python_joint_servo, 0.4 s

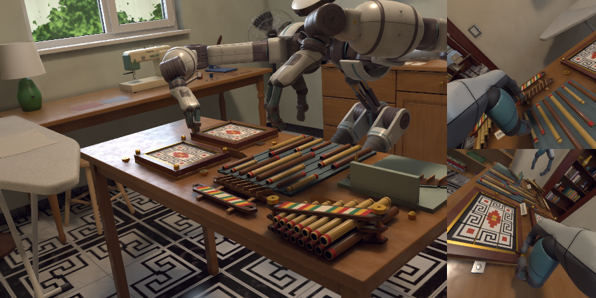R joints 130 42 -90 95 106 -57 -27, 793 -56 834, 0 0 -100, 26 97 0, 2, tips 25 41 133, 27 72 136, 8 56 80. L joints 149 71 -97 93 83 -67 23, 816 507 977, 0 0 -100, -100 -1 0, 58, tips 22 -19 153, 30 -97 155, 6 -97 155. Torso joints 235. Base. Camera 1543 1336 1265, -50 -81 -31, -82 56 -10
right.servo_j([2.264, 0.732, -1.571, 1.659, 1.857, -0.990, -0.463])
right.gripper.move(0.002)
right.move_thumb(0.025, 0.041, 0.133)
right.move_index(0.027, 0.072, 0.136)
right.move_middle(0.008, 0.056, 0.080)
left.servo_j([2.599, 1.245, -1.696, 1.618, 1.447, -1.177, 0.410])
left.gripper.move(0.058)
left.move_thumb(0.022, -0.019, 0.153)
left.move_index(0.030, -0.097, 0.155)
left.move_middle(0.006, -0.097, 0.155)
torso.move(0.235)
base.move(0.000, 0.000, 0.000)

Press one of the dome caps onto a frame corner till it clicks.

right.servo_j([2.256, 0.731, -1.572, 1.658, 1.852, -0.986, -0.464])
right.gripper.move(0.000)
right.move_thumb(0.027, 0.059, 0.124)
right.move_index(0.030, 0.055, 0.126)
right.move_middle(0.008, 0.055, 0.080)
left.servo_j([2.598, 1.245, -1.696, 1.616, 1.448, -1.176, 0.409])
left.move_thumb(0.021, -0.019, 0.153)
